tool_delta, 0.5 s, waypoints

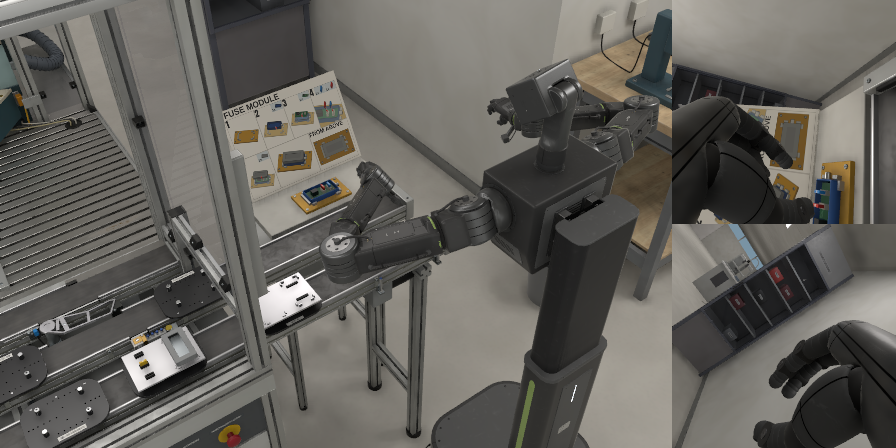R 431 1230 1844, -8 78 63, -47 -58 66, 26, tips 13 20 104, 20 58 105, 5 59 105, -8 33 55, -18 33 50. L 12 1260 1570, -41 83 37, -30 26 -92, 16, tips 12 -20 104, 13 -59 106, 6 -36 62, -9 -34 55, -18 -33 50. Base. Camera 1420, -4 67 74, 100 6 0

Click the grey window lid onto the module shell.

R500500500t500500500m500500500r500500500l500500499 L524525462511494523501t500500500i500500500m500500500r500500499l500500500
